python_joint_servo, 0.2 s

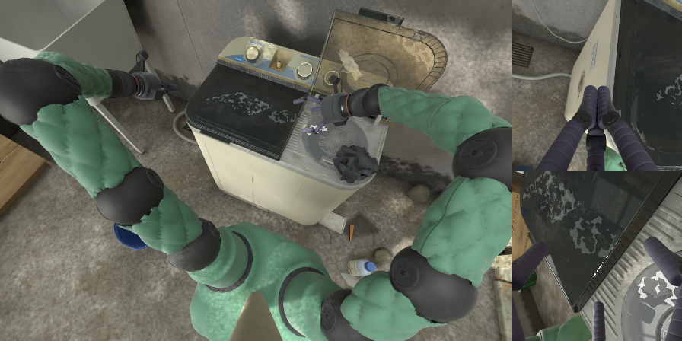R joints -11 33 14 89 42 46 101, 554 88 829, 0 76 -65, 86 -33 -38, 102. L joints 54 14 7 100 58 41 121, 481 567 821, 73 -17 -66, 42 -66 63, 2. Torso joints 11. Camera 29 27 1459, 38 17 -91, 41 -91 0
right.servo_j([-0.192, 0.572, 0.243, 1.560, 0.733, 0.804, 1.758])
right.gripper.move(0.102)
left.servo_j([0.949, 0.239, 0.114, 1.738, 1.014, 0.712, 2.118])
left.gripper.move(0.002)
torso.move(0.011)

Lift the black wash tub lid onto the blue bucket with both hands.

right.servo_j([-0.192, 0.571, 0.243, 1.560, 0.733, 0.805, 1.757])
left.servo_j([0.868, 0.311, 0.132, 1.683, 1.097, 0.661, 2.127])
left.gripper.move(0.000)
